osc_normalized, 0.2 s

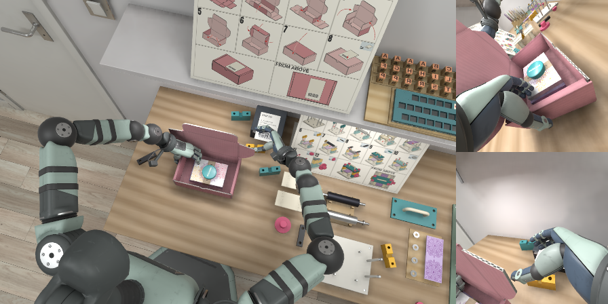R 621 -94 912, -13 86 -49, 99 14 0, 68, tips 13 -1 104, 18 80 106, 3 80 105, -11 80 102. L 478 117 821, -13 -7 -99, -38 92 -2, 63, tips 13 0 105, 17 -78 105, 4 -74 105, -10 -78 102. Base. Camera 173 -190 1980, 32 15 -94, 38 -92 -1

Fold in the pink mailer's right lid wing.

[-0.143, -0.022, 0.008, 0.000, 0.000, 0.000, -0.67, 0.000, 0.000, 0.000, 0.000, 0.000, 0.000, 0.000, 0.000, 0.000, 0.000, 0.000, 0.000, 0.000, 0.000, 0.000, 0.000, 0.000, 0.000, -0.75, 0.000, 0.000, 0.000, 0.000, 0.000, 0.000, -0.001, -0.011, -0.003, 0.000, 0.000, 0.000, 0.000, 0.000, 0.000]
